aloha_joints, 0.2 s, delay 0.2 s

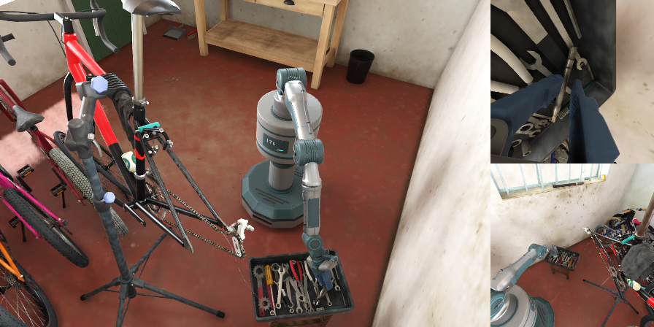R joints -35 95 52 89 18 -32, 616 504 434, 25 54 -80, 19 78 59, 18. Torso joints 77. Camera 1265 446 1845, -58 -33 -74, -49 87 -1
[-0.613, 1.658, 0.903, 1.548, 0.307, -0.566, 0.20, 0.077]

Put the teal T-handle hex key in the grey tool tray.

[-0.585, 1.397, 1.253, 1.763, 0.340, -0.820, 0.29, 0.077]
